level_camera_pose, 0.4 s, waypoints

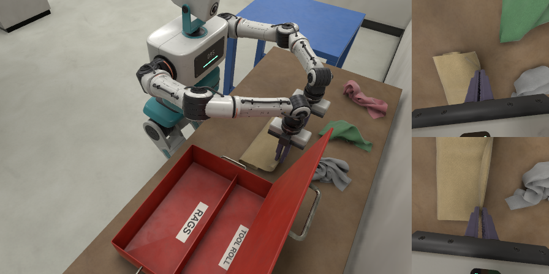R 280 840 613, 0 100 0, 82 0 -57, 9. L 383 840 759, 0 100 0, 82 0 -57, 3. Base. Camera 904, 0 76 65, 100 -1 0
R570710403500600500582500443009 L596710440500600500582500443003 B500500500

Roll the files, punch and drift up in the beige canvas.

R571710402499600501582501443039 L597710439500600501582500443038
